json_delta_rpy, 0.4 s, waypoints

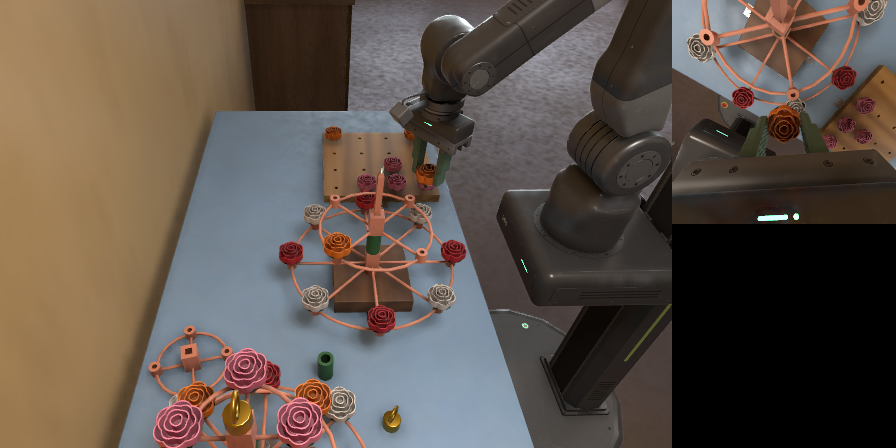R 370 -18 220, 0 0 -100, 62 -78 0, 39. Base. Camera 571 662 727, -4 -73 -68, -100 4 2

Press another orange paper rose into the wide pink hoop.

{"arm": {"position": {"x": 26.3, "y": 139.4, "z": 25.2}, "rotation": {"roll": 0.0, "pitch": -0.1, "yaw": 0.0}}, "base": {"forward": 0.0, "left": -0.2, "turn_left": 0.0}}
